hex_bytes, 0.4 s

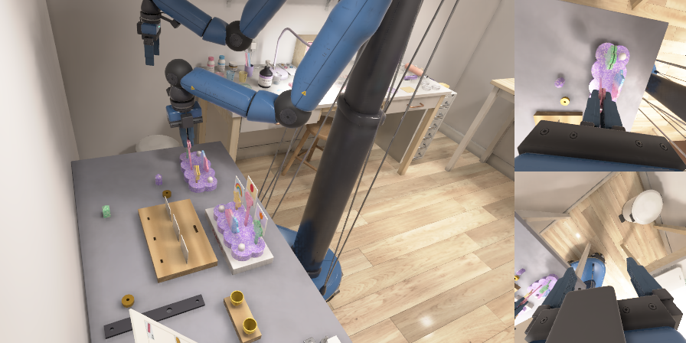R -313 493 1248, 0 100 0, -5 0 100, 94. L -129 609 900, 11 99 5, 92 -12 37, 9. Base. Camera 742, 9 61 79, 99 -14 0

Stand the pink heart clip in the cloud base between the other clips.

8008008008008008000008098638448BF7E47FDFF0800800800
